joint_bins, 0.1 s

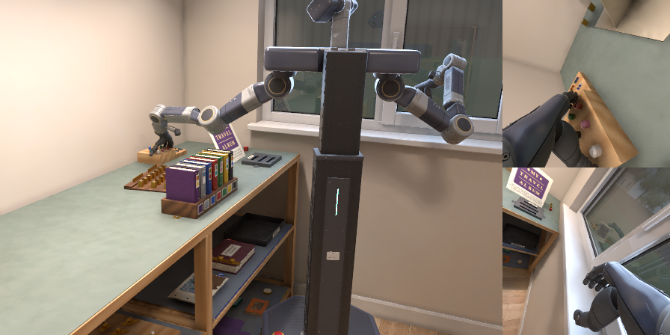R joints 99 63 -43 107 99 -104 -37, 323 -417 289, 14 0 -99, 78 62 11, 50, tips 15 14 124, 21 79 125, 4 79 125, -13 80 122, -27 82 109. L joints 80 62 -44 30 71 -62 -98, 394 745 38, 7 40 -91, -93 36 8, 96, tips 15 27 114, 21 -123 112, 6 -121 117, -12 -120 113, -29 -114 95. Torso joints 631. Base. Camera -1736 271 590, 96 2 -28, 3 -100 2

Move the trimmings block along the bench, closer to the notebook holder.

128 128 128 128 128 128 128 133 128 128 128 128 128 128 128 128 128 128 128 128 128 128 128 126 131 130 121 130 129 124 255 128 128 128 128 128 128 128 128 128 128 128 128 128 128 128 128 128 128 128
